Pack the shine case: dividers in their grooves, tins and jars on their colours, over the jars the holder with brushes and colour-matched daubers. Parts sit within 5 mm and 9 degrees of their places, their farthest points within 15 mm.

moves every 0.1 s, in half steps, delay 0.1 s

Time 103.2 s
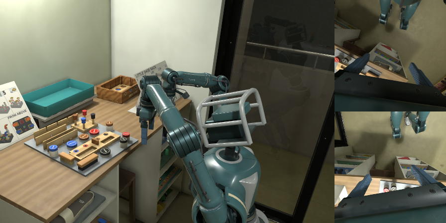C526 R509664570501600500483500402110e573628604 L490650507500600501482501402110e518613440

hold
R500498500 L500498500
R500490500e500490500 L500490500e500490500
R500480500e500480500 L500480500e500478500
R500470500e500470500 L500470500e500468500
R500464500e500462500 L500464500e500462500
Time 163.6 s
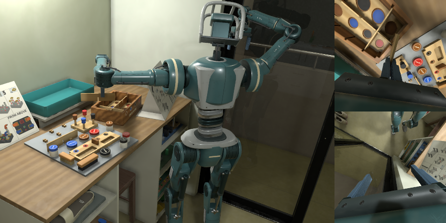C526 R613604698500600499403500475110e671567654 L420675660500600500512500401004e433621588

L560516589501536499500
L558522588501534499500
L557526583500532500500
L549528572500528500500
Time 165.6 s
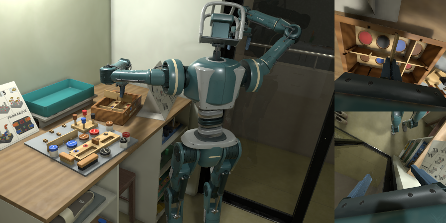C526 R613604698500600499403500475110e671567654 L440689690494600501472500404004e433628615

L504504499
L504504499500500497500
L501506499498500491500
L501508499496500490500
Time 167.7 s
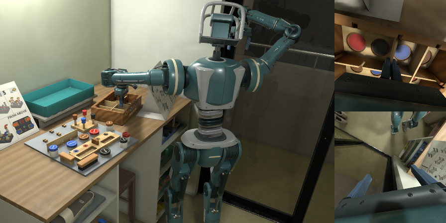C526 R613604698500600499403500475110e671567654 L439706690500600500473500404004e434633617

hold
L501506499
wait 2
L501506499499500499510
hold
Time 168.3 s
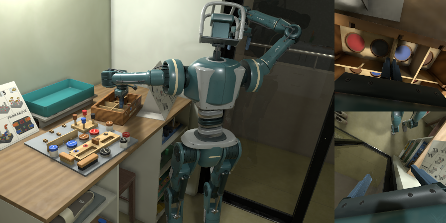C526 R613604698500600499403500475110e671567654 L439707690500600500473500404005e434633617

L501506499
hold
L500492500
L500478500
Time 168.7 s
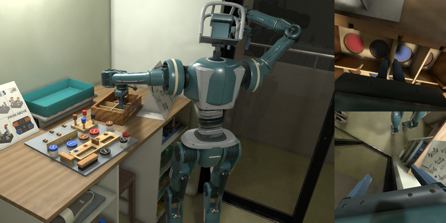C526 R613604698500600499403500475110e671567654 L440707690500600499472499404014e434633617

L499456499
L493434493500498500500
L483426472500490500500
L467434443500478500500
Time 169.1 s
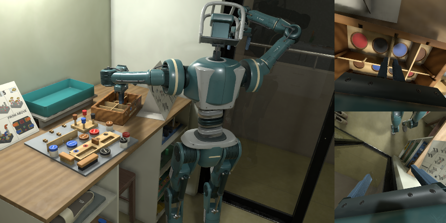C526 R613604698500600499403500475110e671567654 L438695687501600499475500403014e433629613

L453450419500470500507
L446466408500466500500
L444478405500464500500
L445486407500464500500
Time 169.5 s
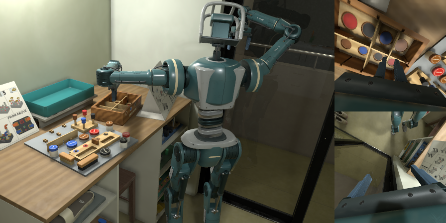C526 R613604698500600499403500475110e671567654 L427686669500600500499500400021e432624594

L445490404500464500500
L444494403499464499500
L444498403497464500500e520484427
L445502404499464501500e524488432
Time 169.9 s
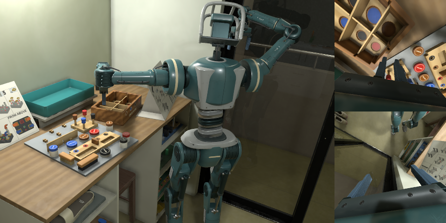C526 R613604698500600499403500475110e671567654 L415685648501600500526500403021e436619577

L445504404500464500500
L444504403500464500500
L442506404500466500500
L442510404499466501500
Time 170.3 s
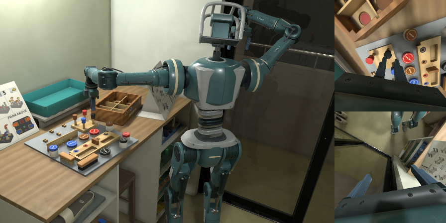C526 R613604698500600499403500475110e671567654 L403686627501600500550500414021e441615564

L445514404499464501500
L445516404500464500500e517496474
L444518405500464500500e514502479
L445522407499466501500e509504486
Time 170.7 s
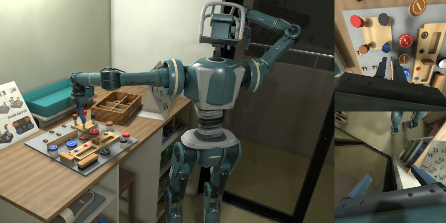C526 R613604698500600499403500475110e671568654 L391689607501600501571500430021e445614559

L450526416499470501500e505506493
L459530429500474500500
L471530451500480500500
L483526472
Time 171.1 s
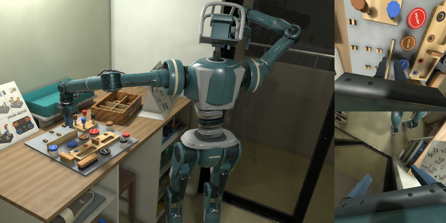C526 R613604698500600499403500475110e671568654 L383695592501600500584500445021e445616558

L492518488499496501500
hold
hold
hold
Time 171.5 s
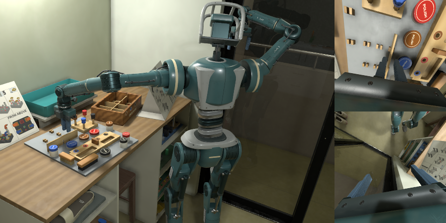C526 R613604698500600499403500475110e671568654 L382698590500600500585500447021e445616559

L500510497
L500522497
L499534499
L500538500
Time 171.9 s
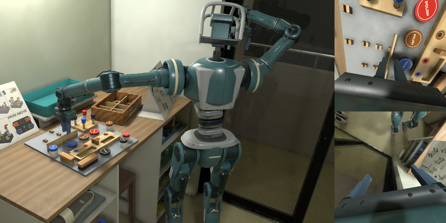C526 R613604698500600499403500475110e671568654 L382702590500600500585500447021e444617560

L500534500
L500524500
hold
hold
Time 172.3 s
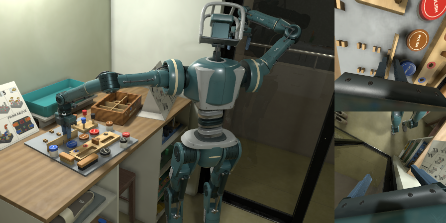C526 R613604698500600499403500475110e671568654 L382707589500600500585500447021e443618562

L500500500
L500500500500500500479
hold
hold
hold
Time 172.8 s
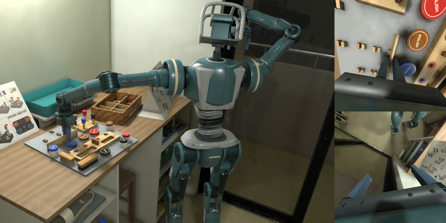C526 R613604698500600499403500475110e671568654 L382707590500600500585500447006e443618562

hold
hold
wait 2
L500488500
L500470500
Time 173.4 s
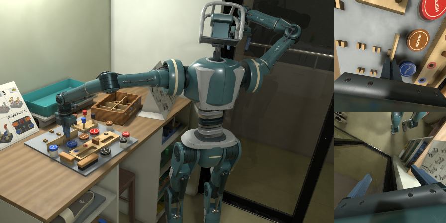C526 R613604698500600499403500475110e671568654 L382707590500600500585500447004e443618562

L500448500e514494479
L503430503500502500500
L512418522500508500500
L523414544500514500500
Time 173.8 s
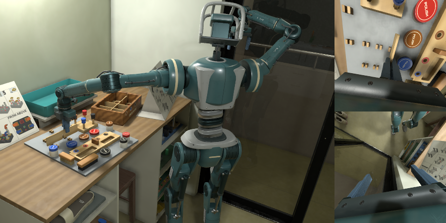C526 R613603698500600499403500475110e671567654 L382695590500600500584500446004e446615557

L535426568500520500500
L543442583501524499500
L548458591501528499500
L551470594500530500500e486508518
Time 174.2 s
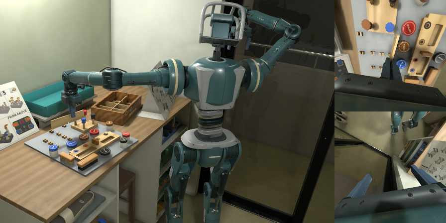C526 R613604698500600499403500475110e671567654 L390680605500600501574501433004e446612558

L553478597499532499500
L553482600501532499500
L553486600501530499500
L553490600500530500500
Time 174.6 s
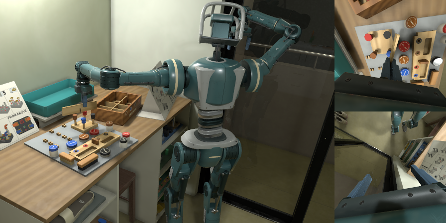C526 R613604698500600499403500475110e671567654 L401675626500600500557500418004e442614565

L553494600500532500500
L552496599500532500500
L553498597500530500500
L555502599501530499500
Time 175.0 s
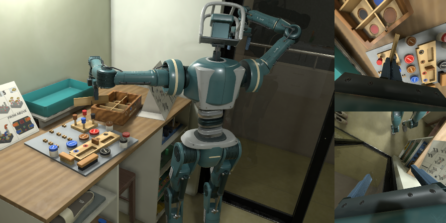C526 R613604698500600499403500475110e671567654 L412674647500600500537500407004e435618578

L553504600501532499500
L552506599500532500500
L553508600500532500500
L553510600501530501500
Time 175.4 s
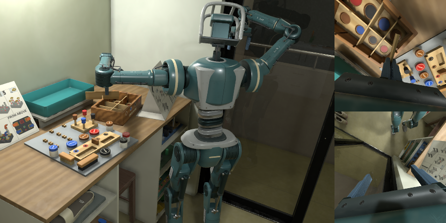C526 R613604698500600499403500475110e671567654 L424675668500600500514500401004e432624597

L552512599503530500500e500516592
L551516597500532500500e507512594
L551520597500532500500e515518600
L551524594500528500500
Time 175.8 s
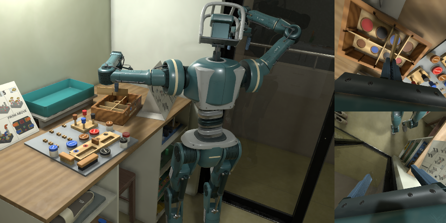C526 R613604698500600499403500475110e671568654 L435678690500600500491500400004e433628617

L544528581503524500500
L535530563501520501500
L522528539500514500500
L510522520
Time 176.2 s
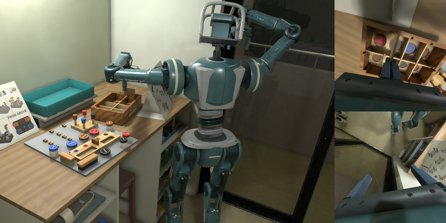C526 R613604698500600499403500475110e671567654 L444684706500600500474500403004e438632631

L504512507501502499500
L501504501
hold
hold
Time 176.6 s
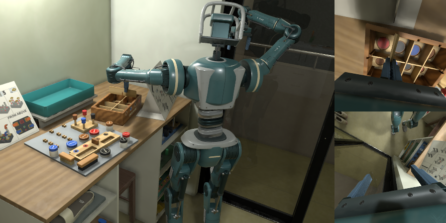C526 R613604698500600499403500475110e671567654 L445686707501600500472500404004e438632632

L500500500501500504500
L500502500502500509500
L500504500502500511500
L501506499502500509500
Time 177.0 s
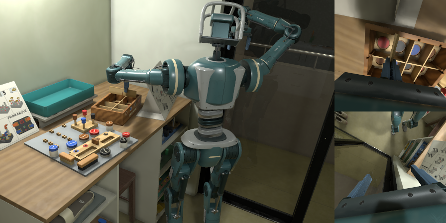C526 R613604698500600499403500475110e671567654 L445686707497600501472500404004e438632632

L500508500501500504500
L500512500
L500514500
L501514499
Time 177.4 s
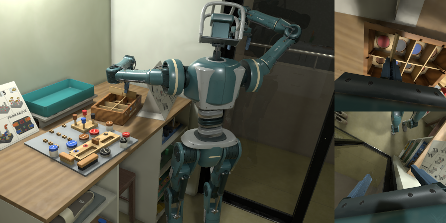C526 R613604698500600499403500475110e671567654 L445688707494600502472500404004e438633632

L504508499
L504504499
L504504499499502496500
L503506500496500493500
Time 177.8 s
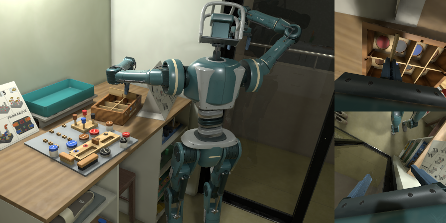C526 R613604698500600499403500475110e671567654 L445690707493600502472500404004e438633631

L503508500496500490500
L503508500498500491500
L503512500
L503514500499502496500
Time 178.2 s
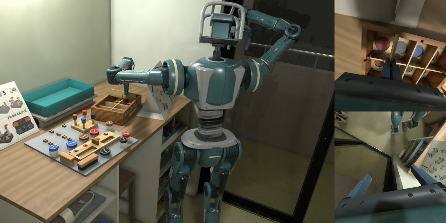C526 R613604698500600499403500475110e671567654 L445691707499600500472500404004e439634632

L501512499
hold
hold
hold
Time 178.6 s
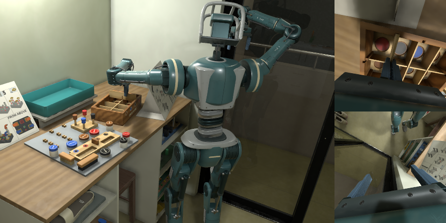C526 R613604698500600499403500475110e671567654 L445693707500600500472500404004e439635632

L503506500
L503512500
L503520500
L503526500
L503534500
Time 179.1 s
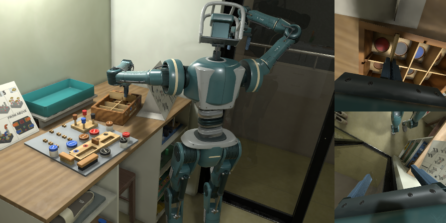C526 R613604698500600499403500475110e671567654 L445696707500600500472500404004e439636632

L503540500
L503540500
L503536500
L504528499
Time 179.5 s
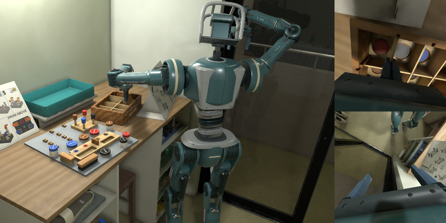C526 R613604698500600499403500475110e671567654 L444704707500600500472500404004e440639633

L504520499
hold
hold
hold
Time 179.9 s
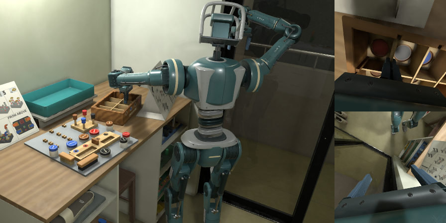C526 R613603697500600499403500475110e671567654 L444706707500600500472500404004e440640633

L503512500499500499511
hold
hold
hold
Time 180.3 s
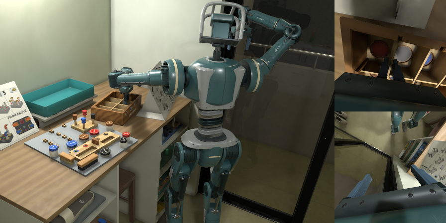C526 R613604698500600499403500475110e671567654 L445708707500600499472500404015e441640633

L499490499
L499476499
L499458496
L499440490
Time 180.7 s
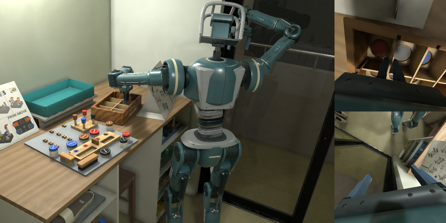C526 R613604698500600499403500475110e671567654 L445703707501600500472500404015e440638632

L493436469500496500500
L486448434500490500500
L483464407500486500540
L479476394500486500500
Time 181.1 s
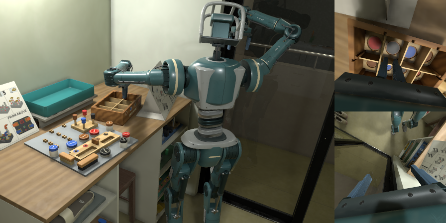C526 R613604698500600499403500475110e671567654 L442692694500600500478500402018e434633620

L480484391500486500500
L480490389499484499500
L480494389499484499500
L480498389499484499500
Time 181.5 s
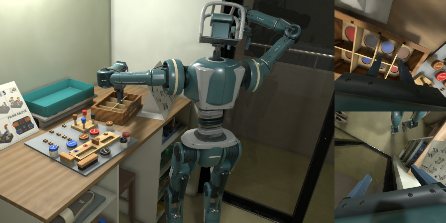C526 R613604698500600499403500475110e671567654 L438689671500600500489500401054e432626596

L481502390499484499500
L480506391500486500500e523458401
L480510391500486500500
L480514391499484499500
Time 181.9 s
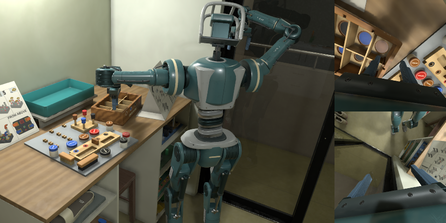C526 R613604698500600499403500475110e671568654 L433690648500600501500501400055e437616575

L481522401499486499500
L485528419500490500500
L489528443500492500500
L493526469
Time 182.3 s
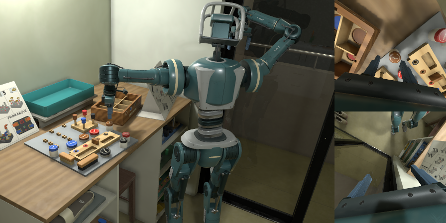C526 R613604698500600499403500475110e671568654 L430696630500600501509501400055e443609563

L496518487
L500510497
L500502500
hold
